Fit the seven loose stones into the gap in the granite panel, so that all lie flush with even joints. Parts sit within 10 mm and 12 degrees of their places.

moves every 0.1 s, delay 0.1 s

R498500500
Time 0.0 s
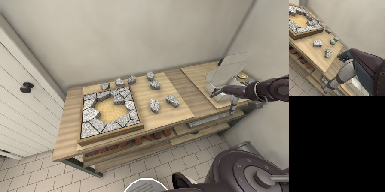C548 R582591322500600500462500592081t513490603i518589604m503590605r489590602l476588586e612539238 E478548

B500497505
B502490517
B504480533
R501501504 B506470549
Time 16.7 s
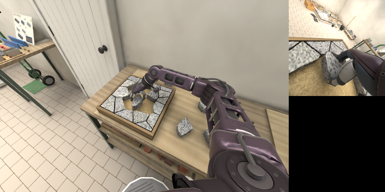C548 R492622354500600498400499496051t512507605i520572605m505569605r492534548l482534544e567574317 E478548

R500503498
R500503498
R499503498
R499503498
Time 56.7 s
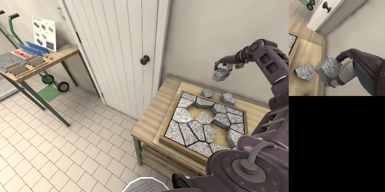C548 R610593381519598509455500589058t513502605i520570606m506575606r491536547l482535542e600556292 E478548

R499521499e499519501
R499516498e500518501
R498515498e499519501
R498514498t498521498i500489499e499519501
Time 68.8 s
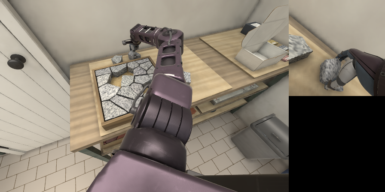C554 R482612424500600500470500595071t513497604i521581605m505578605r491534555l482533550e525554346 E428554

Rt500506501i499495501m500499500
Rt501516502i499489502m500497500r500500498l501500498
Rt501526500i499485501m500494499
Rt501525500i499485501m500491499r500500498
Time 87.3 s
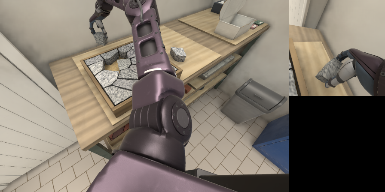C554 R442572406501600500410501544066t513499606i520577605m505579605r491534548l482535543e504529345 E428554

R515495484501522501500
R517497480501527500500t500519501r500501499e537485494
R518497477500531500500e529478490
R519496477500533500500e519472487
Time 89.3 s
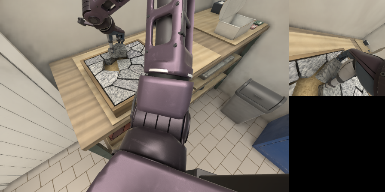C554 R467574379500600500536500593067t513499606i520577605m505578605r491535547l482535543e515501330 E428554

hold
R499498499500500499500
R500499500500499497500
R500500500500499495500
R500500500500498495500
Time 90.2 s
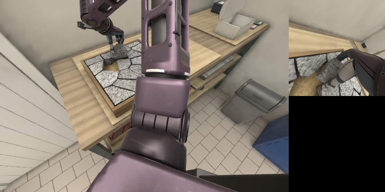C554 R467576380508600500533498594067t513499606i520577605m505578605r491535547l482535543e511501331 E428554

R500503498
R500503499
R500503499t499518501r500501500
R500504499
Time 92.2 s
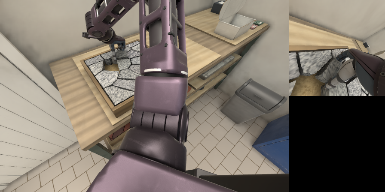C554 R468585380508600500532498595068t513497605i519577606m506579606r492536547l482535543e510505334 E428554

R500498499t500495499i500509500m500509500r500499501l500499501
R500498500i500509499m500508500r500500503
R500494499t500497499r500500504l500498504
R502489499r500499503
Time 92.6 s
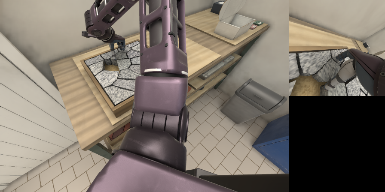C554 R467583381508600500532498595081t513493604i520586605m506587606r492536549l482534544e510504333 E428554

R511488500500503500500t500498500r500497504l501498503
R522490503501508501500r500498503l501500504
R535494506501512501500r500499503l500501503e517495495
R544497508501516500500l500501502
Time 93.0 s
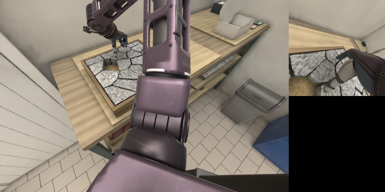C554 R474579382507600500539498592081t512491604i519584606m506588605r492533554l482532549e516502331 E428554

R550499508501518500500l500500501
R552500509501519500500r500500501
R553499509501519501500
R554499510501519501500
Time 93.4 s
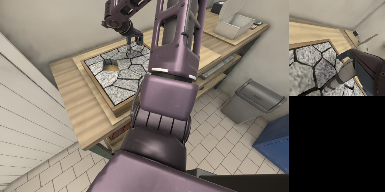C554 R492579385506600499558497581081t512491604i519584606m506588605r492533555l482533550e522502330 E428554

R554499509501519501500
R553499509501519500500e513501496
R553499509501519500500e511502497
R553499510501519500500e511505499
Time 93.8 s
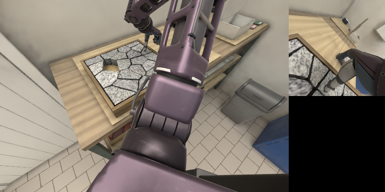C554 R517579390503600499581498559081t512491604i519584606m506588605r492533555l482533550e532502327 E428554

R552502510501518501500
R552505510501518501500
R548507508501517501500
R541509507501515500500
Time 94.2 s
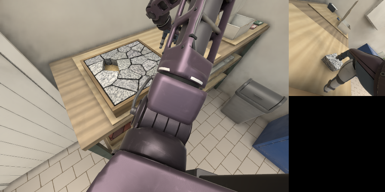C554 R537580394501600499592499539081t512491604i519584606m506588605r492533555l482533550e536505328 E428554

R531508505501511500500
R520506503501507500500
R510503501500504500500
hold
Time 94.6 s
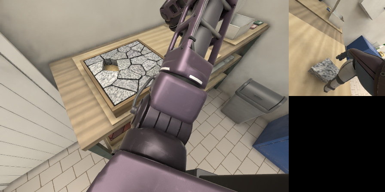C554 R551583397500600500598500522081t512491604i519584606m506588605r492533555l482533550e539510330 E428554

hold
hold
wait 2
R498499500
hold
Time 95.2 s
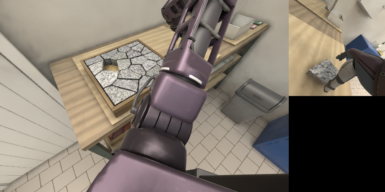C554 R552584397500600500598500521081t512491604i519584606m506588605r492533555l482533550e539510330 E428554

hold
hold
R499506499t500505501i501498500m500496500
R499513500501499500500i501498500
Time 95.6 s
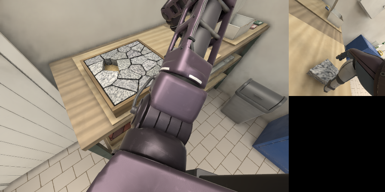C554 R551584397500600500598500521081t512492604i519584606m506588605r492533555l482533550e539511331 E428554

R499516500i500499499m500496500
R499515499i500502499m500497500
R499511499i500504498
R499506499t500499500i500506498m500501500
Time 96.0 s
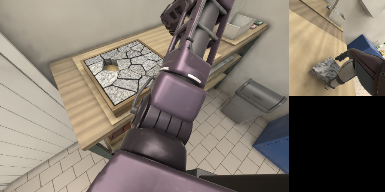C554 R551590397500600500598500522072t513496605i520579607m506583605r492533555l482533550e539514332 E428554

R499502499t500505501i500505499m500498500
Rt500500499i500504498m500500499
Ri501502499m500499500
Rt500498499m500501500
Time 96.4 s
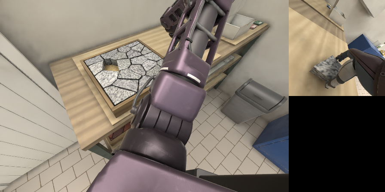C554 R551591397500600500598500522071t513499605i519582606m505582605r492533555l482533550e539514332 E428554

hold
Rt500513500i500490499m500488500
hold
Rt500512500i500491499m500488500
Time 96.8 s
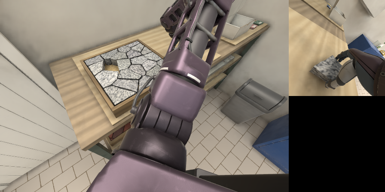C554 R551591397500600500598500522058t513504604i520576605m505574605r492533555l482533550e539514332 E428554

Rt500501500i499500500m500498500
Rt500509500i499496500m500497499r500501499l500500499
Rt501518499i499492501m500493499r500500498l500500498
Rt501524497i500489500m500490498r500500497l501500498
Rt501523498m499489499l501500498
Rt501523497i499487500m499488498r500500498l501501498
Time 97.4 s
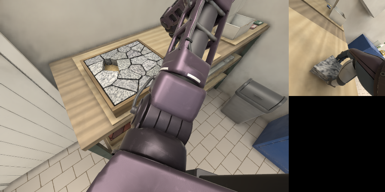C554 R551591397500600500598500522056t513506604i520575605m506574605r492533553l482533548e539514332 E428554

Rr500500498
R499495499i499488500r500500498l500500498
R499487499
R495477497500496500500r500500498l500500498
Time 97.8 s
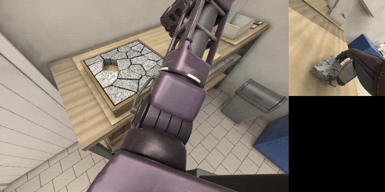C554 R551591397500600500598500522056t512506604i520575605m505573605r492533551l482533546e539514332 E428554

R488471494500489500500
R479468490500480500500
R471470487500472500500r500501498l500501498
R465473486500466500500
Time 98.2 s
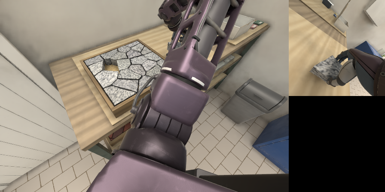C554 R545580395500600500591500541056t512506604i520575605m505573605r492533549l482534544e540506326 E428554

R462477485500463500500e509480475
R461482484500462500500e513488478
R461488484500462500500r499501499l500501500e525503482
R461493484500462501500e536520489
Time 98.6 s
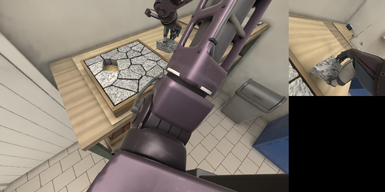C554 R530572389501600500557500582056t512506604i520575605m505573605r492534548l482534543e544498316 E428554

R462496485500462501500e538529494
R461497485500462501500e527525498
R460498484500462500500
R460498484500462500500
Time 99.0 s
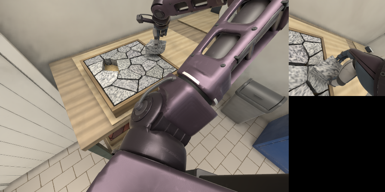C554 R512571382500600500498500600056t512506604i520575605m505573605r491535547l482535543e559508312 E428554

R461498484500462500500
R460499484499461501500
R460499484499461501500
R461498485500462500500
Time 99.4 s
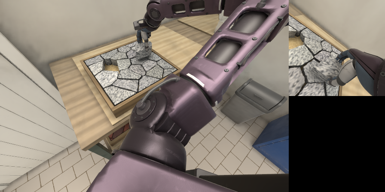C554 R496571376500600500445500584056t512506604i520575605m505573605r491535547l482535543e561515315 E428554

R461498484500462500500
R460498484500462500500
R461498484500462500500
R461498484500461500500
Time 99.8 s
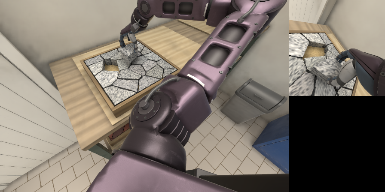C554 R482571370500600500413500549056t512506604i520575605m505573605r491535547l482535543e559523322 E428554

R461500484500462500500
R462501485500463501500
R467503486500467500500
R474503489500474500500
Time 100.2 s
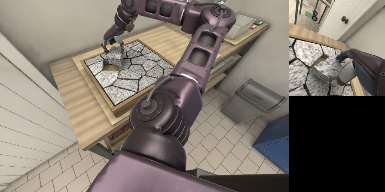C554 R466572364500600500400500497056t512506604i520575605m505573605r491535547l482535543e549534335 E428554

R481502491500481500500
R488500494500489500500
R495499497500495500500
hold
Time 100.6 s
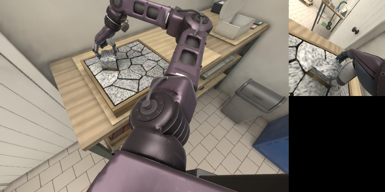C554 R459574361500600499404500472056t512506604i520575605m505573605r491535547l482535543e539541341 E428554

hold
hold
Rt500523497r500501500
hold
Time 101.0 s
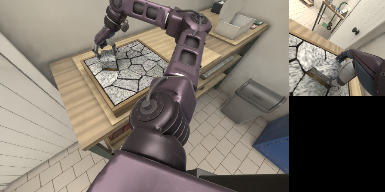C554 R459574361500600499404500472056t512506604i520575605m505573605r491535547l482535543e539541341 E428554

R501498498
hold
hold
hold
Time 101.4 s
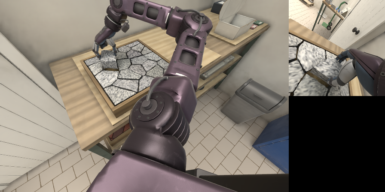C554 R459574361500600499404500472056t512506604i520575605m505573605r491536547l482535543e539541341 E428554

hold
R499499499499501499500
R499501499
R499502499499501499500
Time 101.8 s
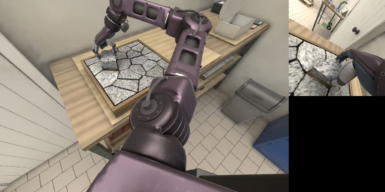C554 R459574361501600498404500473056t511506604i520575605m505573605r491536547l482535543e539541341 E428554

R500502499
R500503499
R500503499
R500503498
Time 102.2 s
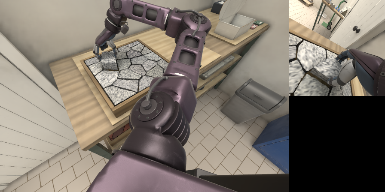C554 R459577361501600498404501474056t511506604i520575605m505573605r491536547l482535543e539541341 E428554

R500503498
R500502499
R500502499
R500503499
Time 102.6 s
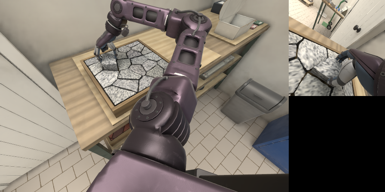C554 R459578361501600498404501474056t511506604i520575605m505573605r491536547l482535543e539541341 E428554

R500503498
R500503498t502523497
R499503499
R499503499
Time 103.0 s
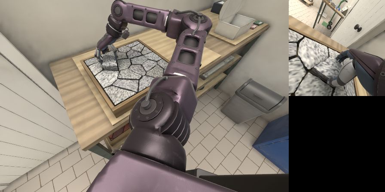C554 R459581361501600498404501474056t512506604i520575605m505573605r491536547l482535543e539541341 E428554

R499503499
R500502498
R500502498
R500502499
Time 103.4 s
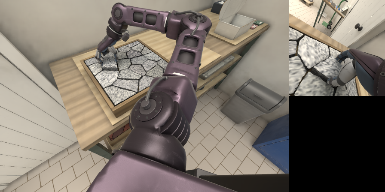C554 R459583361501600498404501474056t512506604i520575605m505573605r491536547l482535543e539541341 E428554

R500503499
hold
hold
hold
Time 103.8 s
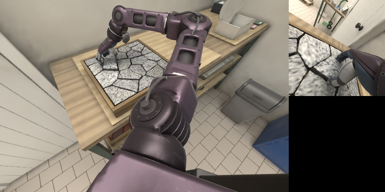C554 R459585361501600498404501474056t512506604i520575605m505573605r491536547l482535543e539541341 E428554

Rt502517499i500491500m500491499
Rt501506500i500497500m500497500
R500497499t500499500i500501500m500501500
Rt499497500i500503500m500503500
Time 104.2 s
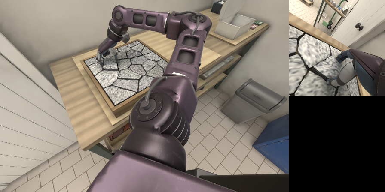C554 R459584361501600498404501474058t512505605i520575605m505574605r491536547l482535543e539541341 E428554

R500496499t499496500i500505500m500505500
R500497499t500484499i500511500m500515500r500500503l501498502
R500491499r500499503l500499502
R500483500t501491499i500507499r500498506l500498504
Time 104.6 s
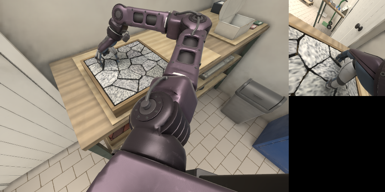C554 R459582362501600498404501474081t512492604i520587605m505587606r491535549l482534544e539541341 E428554

R503471502
R506462504r500500503
R510459507r500500502l501500501e498495500
R514461510r500500502l501500501e497490500
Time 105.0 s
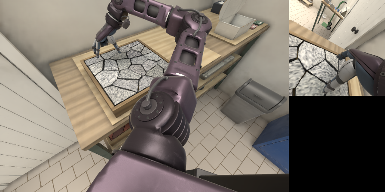C554 R462568364501600498404500474081t513490603i520589604m505589605r491534554l482533547e539540341 E428554

R519466514l501500501e501480496
R522472516l500500501e504470492
R523480517l500500502e504468490
R523487516e503472490
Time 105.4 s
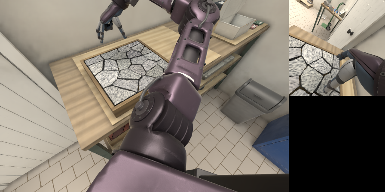C554 R469557369501600498404501473081t513490603i520589604m505589605r491534555l482533549e540533340 E428554

R519493514e501480492
R513497510e500486495
R507499505e499493498
Re499498500
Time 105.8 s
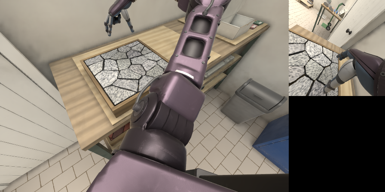C554 R477554375501600498404500473081t513490603i520589604m505589605r491534555l482533550e540523336 E428554

hold
hold
hold
hold
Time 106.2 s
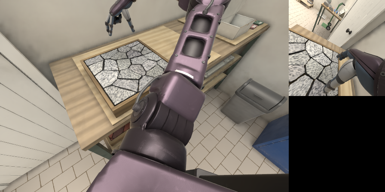C554 R477554375501600498404501474081t513490603i520589604m505589605r491534555l482533550e540522336 E428554

R499500499
hold
R499500499
hold
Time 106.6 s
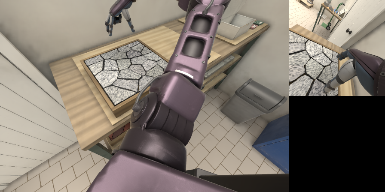C554 R477554375501600498404501474081t513490603i520589604m505589605r491534555l482533550e540522336 E428554

hold
hold
hold
R499500499
done
